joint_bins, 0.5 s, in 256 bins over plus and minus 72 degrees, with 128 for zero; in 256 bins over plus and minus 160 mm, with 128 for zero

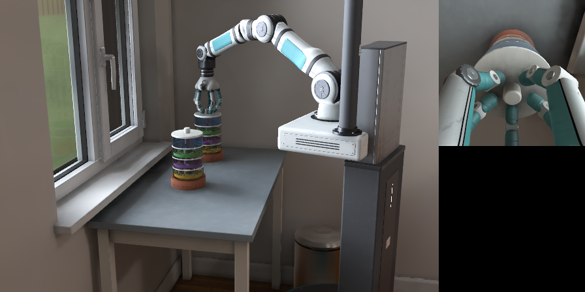R joints 18 52 60 0 68 14, 720 -217 227, 0 0 -100, 85 -53 0, 40, tips 0 -28 147, 27 -9 146, 17 23 146, -16 23 146, -27 -9 146. Torso joints 662. Base. Camera -601 1783 713, 51 -82 -26, -85 -53 -1

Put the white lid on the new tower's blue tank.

128 122 131 128 130 128 65 128 128 128 128 128 128 128 128 128 128 128 128 128 128 128 128 128 128 128
